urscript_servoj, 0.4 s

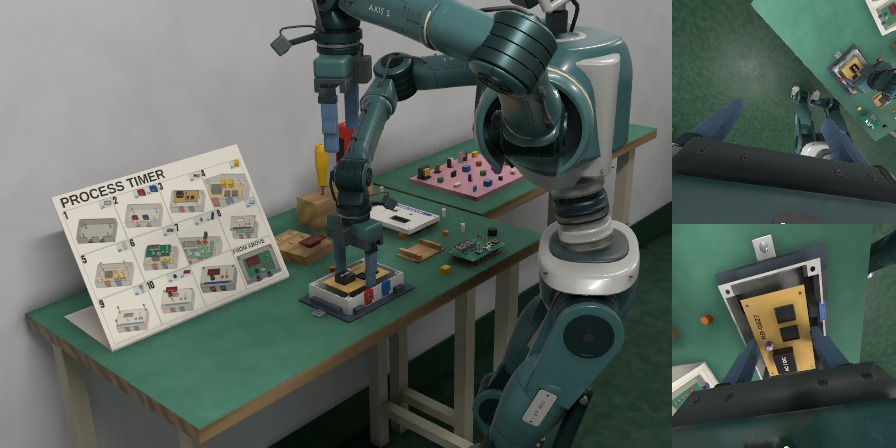R joints 85 4 -114 89 84 -66 -153, 392 35 48, 1 -1 -100, -87 50 -1, 71. L joints 1 121 25 113 129 -99 32, 321 345 438, 0 0 -100, 0 -100 0, 110. Torso joints 446. Base. Camera -17 1566 818, 26 -89 -38, -96 -26 -4
servoj([1.4777, 0.0748, -1.9956, 1.5603, 1.4650, -1.1495, -2.6624]) # right
rq_move(91) # right
servoj([0.0228, 2.1161, 0.4327, 1.9662, 2.2550, -1.7210, 0.5665]) # left
rq_move(0) # left
set_torso([0.446])
set_base([0.000, 0.000, 0.0000])

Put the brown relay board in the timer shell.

servoj([1.4585, 0.0702, -2.0047, 1.5446, 1.4500, -1.1377, -2.6652]) # right
rq_move(114) # right
